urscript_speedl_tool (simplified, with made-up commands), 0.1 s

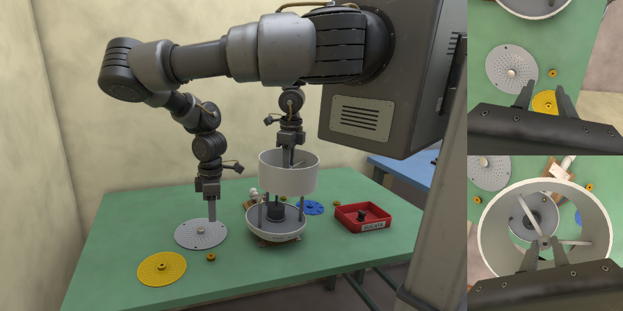R 175 347 845, 1 100 0, 50 -1 86, 25. L -66 450 724, 0 100 -1, 10 -1 -99, 42. Base. Camera 596, 0 35 94, 100 0 0

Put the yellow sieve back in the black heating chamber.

right: speedl(in_tool([0.049, -0.107, 0.016, 0.00, 0.00, 0.00]), a=5)
right: rq_move(255)
left: speedl(in_tool([-0.193, 0.041, 0.137, 0.02, 0.00, -0.73]), a=5)
left: rq_move(158)
set_base([0.000, 0.000, 0.00])
